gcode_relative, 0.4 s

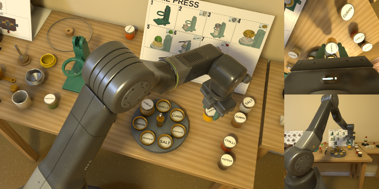R 626 200 91, 0 0 -100, 26 -97 0, 41. Base. Camera 296 -161 957, 12 48 -87, 97 -26 0

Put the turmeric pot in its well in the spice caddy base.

G91 G1 X-83.0 Y-12.3 Z23.0 A0.0 B0.0 C0.0 S28.9
